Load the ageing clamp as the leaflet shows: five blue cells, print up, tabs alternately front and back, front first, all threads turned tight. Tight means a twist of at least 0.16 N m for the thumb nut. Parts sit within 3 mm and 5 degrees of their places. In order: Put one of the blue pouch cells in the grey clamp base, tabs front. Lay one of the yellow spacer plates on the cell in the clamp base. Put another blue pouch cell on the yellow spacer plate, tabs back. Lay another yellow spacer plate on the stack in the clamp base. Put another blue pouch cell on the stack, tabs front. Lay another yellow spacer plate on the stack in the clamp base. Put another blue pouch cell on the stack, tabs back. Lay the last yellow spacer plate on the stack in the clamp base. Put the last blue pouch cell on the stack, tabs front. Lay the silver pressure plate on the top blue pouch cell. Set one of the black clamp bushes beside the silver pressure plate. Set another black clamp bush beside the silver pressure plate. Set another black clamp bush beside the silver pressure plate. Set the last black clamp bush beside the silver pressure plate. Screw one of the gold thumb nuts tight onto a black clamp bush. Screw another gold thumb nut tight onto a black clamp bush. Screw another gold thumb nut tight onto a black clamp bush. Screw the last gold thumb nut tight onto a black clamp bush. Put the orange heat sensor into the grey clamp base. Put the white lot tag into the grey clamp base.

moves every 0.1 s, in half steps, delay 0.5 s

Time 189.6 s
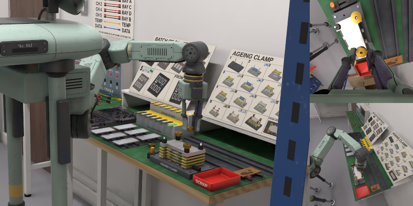C513 R538620667499600500592501539024e455569707

hold
hold
R500506500
R500512500
R500514500
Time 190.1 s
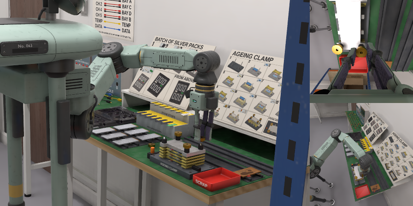C513 R545626662500600500578500562024e466572706

R500512500
hold
R500502500500508500500
R500502500500548500500
R500502500500594500500
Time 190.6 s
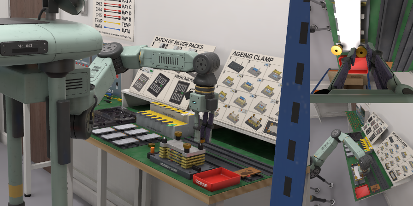C513 R545627662500600500578500562024e466572706

R500502500500620500500
R500502500500626500500e514548513
R500502500500628500500
R500502500498626501500e506526507
R500502500498626501500e502508501
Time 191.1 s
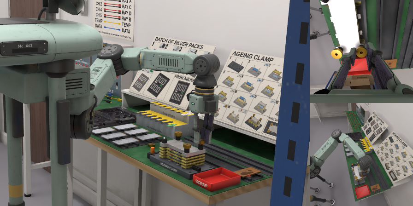C513 R545628662500600500590500544024e466574707

R500502500500628500500e501506502
R500502500500626500500e498500501
R500502500500622500500
R500502500500624500500e496498501
R500502500500624500500
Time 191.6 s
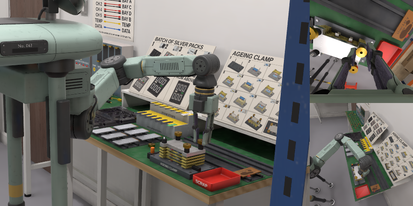C513 R545628662500600500580500440024e469583709

R500502500500624500500e498492499
R500502500500626500500e498500501
R500502500500624500500e502508501
R500502500500626500500e502502499
R500502500500624500500
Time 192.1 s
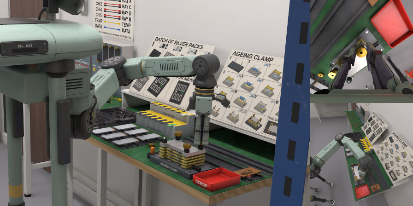C513 R545628662500600500481500402024e469584709

R500502500500626500500e499494498
R500502500501626502500e500500500
R500502500500626500500e499494498
R500502500500624500500e500500500
R500502500500624500500e502500499
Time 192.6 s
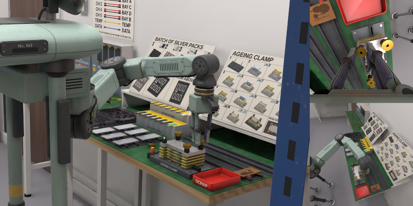C513 R545629662500600500401500484024e469585710

R500502500500626500500e500500500
R500502500500624500500
R500502500500626500500
R500502500500620500500e513530503
R500502500500576500500
